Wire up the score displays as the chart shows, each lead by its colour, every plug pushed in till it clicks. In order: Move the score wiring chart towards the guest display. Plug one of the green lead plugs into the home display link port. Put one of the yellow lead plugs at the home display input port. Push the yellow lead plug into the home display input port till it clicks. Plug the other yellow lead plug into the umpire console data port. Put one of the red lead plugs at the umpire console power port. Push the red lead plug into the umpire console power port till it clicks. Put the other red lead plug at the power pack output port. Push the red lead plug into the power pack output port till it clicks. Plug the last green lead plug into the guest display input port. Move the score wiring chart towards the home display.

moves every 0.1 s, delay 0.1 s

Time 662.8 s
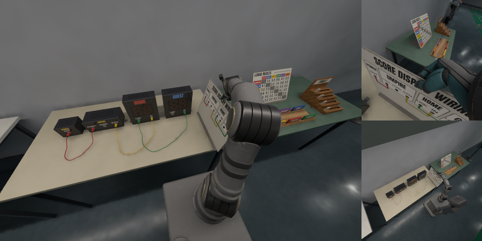C549 R559616395470585543594519528000t512532604i517543604m502542605e533551292 E486549

R497477480501497496500m503487492
R505481472500495498500
R509487463500493500500
R512493457500492500500
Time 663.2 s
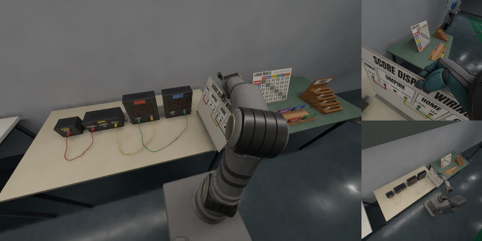C549 R559610387471585543593516532000t513532604i517543604m503542605e531549282 E486549

R511496456500490500500
R508498458499489500500
R502499463499487501500
R496499468499486501500
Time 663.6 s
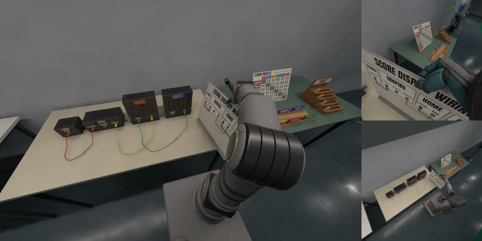C549 R562609373466585539589516543000t513532604i517543604m503542605e528548271 E486549

R488499473500483500500
R479499479500481500500
R469499485500479500500
R460499492499478500500
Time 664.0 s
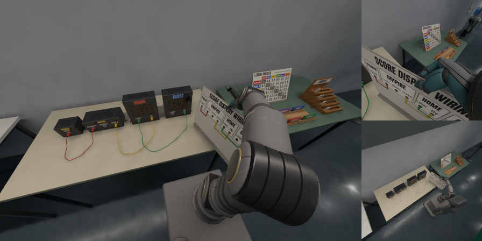C549 R556609365459585532579515560000t513532604i517543604m503542605e526548263 E486549

R451499496499478500500
R445499499499478501500e498501492
R440499501500478501500
R437499501500478501500
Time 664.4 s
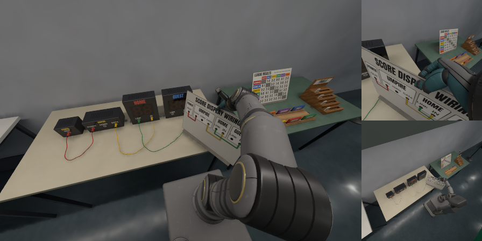C549 R539609364453586520562516577000t513532604i517543604m503542605e526549259 E486549

R435499500500479500500
R435499499500479500500
R434499497500480500500
R434499496500480501500
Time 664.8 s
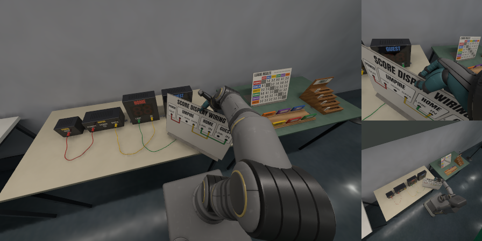C549 R517609363449586509542515590000t513532604i517543604m503542605e527549258 E486549

R435499495499480501500
R435499494499480501500
R435499493500480501500
R435499492500480501500
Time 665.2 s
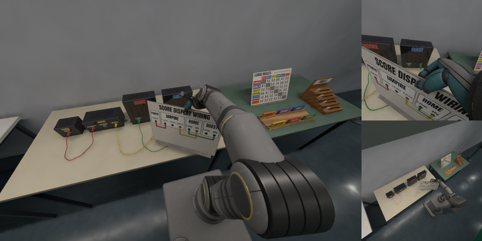C549 R496609361449586497521516597000t513532604i517543604m503542605e527548261 E486549

R435498492500480501500
R435499492500480500500t503529484i499483491m502486491
R435499492500480500500
R437500492500481500500
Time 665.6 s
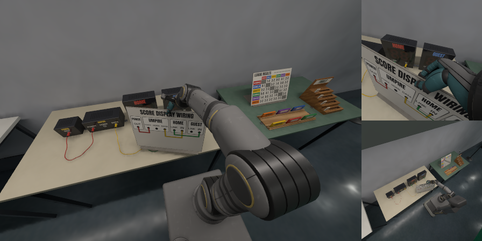C549 R474609357451586485498516599000t513532604i517543604m503542605e527548267 E486549

R443503492500482501500
R452507494500485501500
R464512497499488501500
R477516501
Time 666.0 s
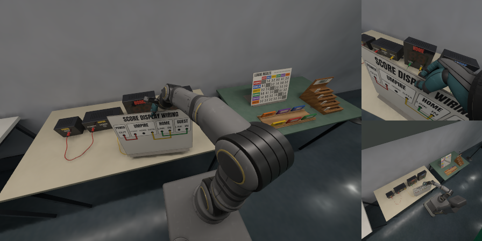C549 R457611355454586476480516597000t513532604i517543604m503542605e524548275 E486549

R487519505497496500500
R493519511496499499500
R495517517494499499500
R496514522492500498500
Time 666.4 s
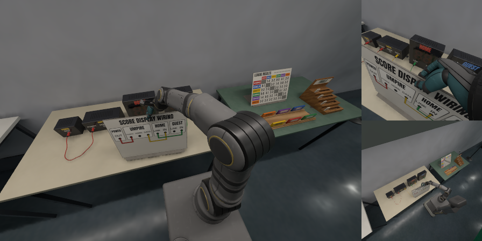C549 R453618357456585471477520595000t513532604i517543604m503542605e522549283 E486549

R495513525490500498500
R495511528489500498500
R494511528489500498500
R494511528489500498500
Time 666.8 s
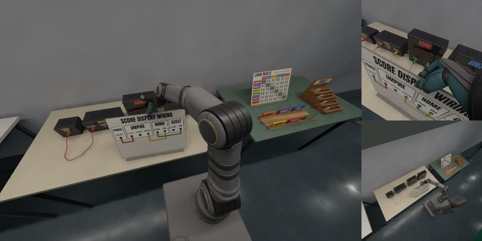C549 R451622365458582461477532592000t513532604i517543604m503542605e518553295 E486549

R495512526490500497500
R496512525490501497500
R496511523491501497500
R496510520491501498500
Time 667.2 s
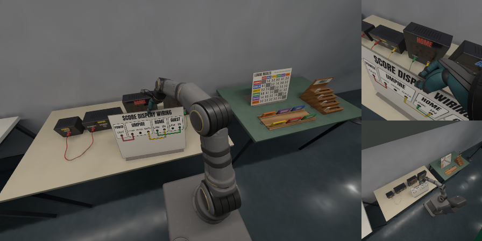C549 R450626373460578452479543588000t513532604i517543604m503542605e514560306 E486549

R497509516493500499500
R497508511495500499500
R498506506
hold
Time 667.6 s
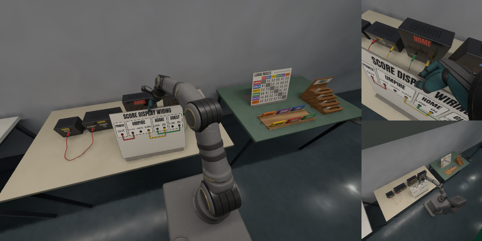C549 R449627378461576447479549585000t513532604i517542604m503542605e512566313 E486549

R499503500499500500500
hold
hold
hold
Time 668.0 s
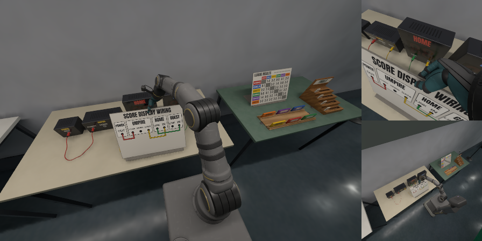C549 R449627378461575447479549584000t512532604i517542604m503542605e512566313 E486549

R499503498t502523489i499488494m501489493
Rt500508497i500496498m501496498
Rt500499500i500501500m500501500
R499503498i498502500
Rt500499500i499502500m499502500
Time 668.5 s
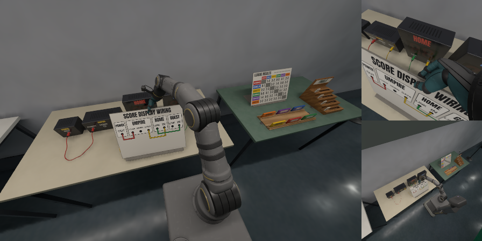C549 R449628378461575446479550584002t513529604i518543604m504543605e512566313 E486549

Rt500499499i500503500m499503500
Rt500495500i500506501m499508500
Rt500489500i500513501m500514500
Rt500485501i500517501m500517501
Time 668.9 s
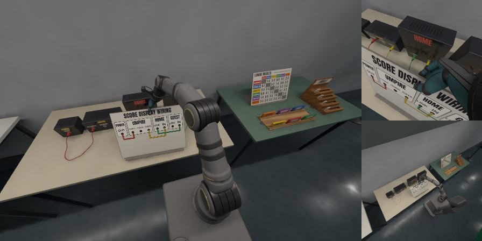C549 R448628377461575446479550584014t512524604i518550605m503551605e512566313 E486549

Rt500487501i500515501m501515501
Rt500493500
Rt500498500i500504500
hold
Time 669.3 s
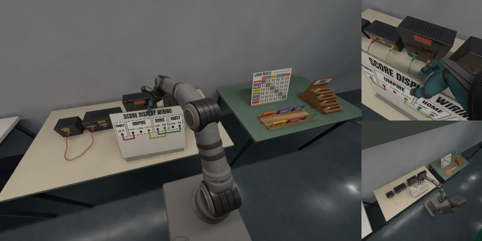C549 R448628377461575446479550584040t512513604i518565606m503565606e512566313 E486549

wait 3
R501498501
R501495503
R502491506
R502485510
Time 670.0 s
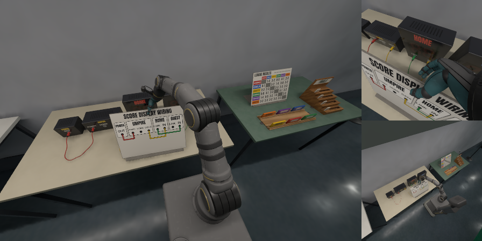C549 R449628378461575446479550584040t512513605i518565605m504566606e512566313 E486549

R503479513
R506472515
R510468516
R516463516
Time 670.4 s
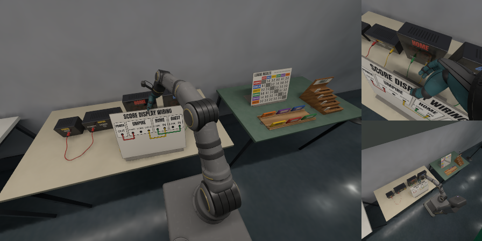C549 R449621382461575446479550584040t512513605i518565605m504566606e511569315 E486549

R520461514500501501500
R523462512
R523466509500500500500
R518474507
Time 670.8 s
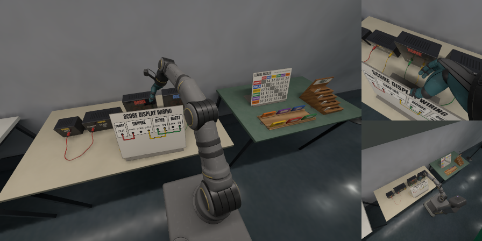C549 R456609386460575447480549585040t512513605i518565605m504566606e513570318 E486549

R512482505
hold
hold
hold
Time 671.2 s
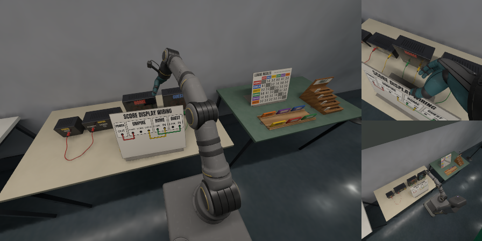C549 R459603388461575447480549584040t512513605i518565605m504566606e513572319 E486549

R501499500
hold
hold
hold
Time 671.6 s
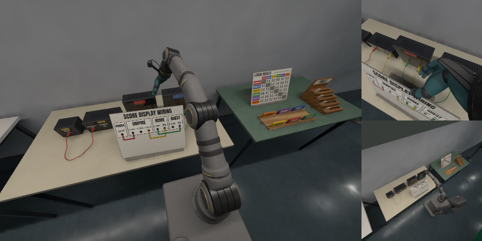C549 R459603388461575447480550584040t512513605i518565605m504566606e513572319 E486549

hold
hold
hold
hold
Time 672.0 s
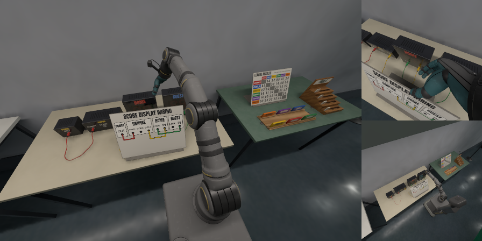C549 R459603388461575447480550584040t512513605i518565605m504566606e513572319 E486549

done
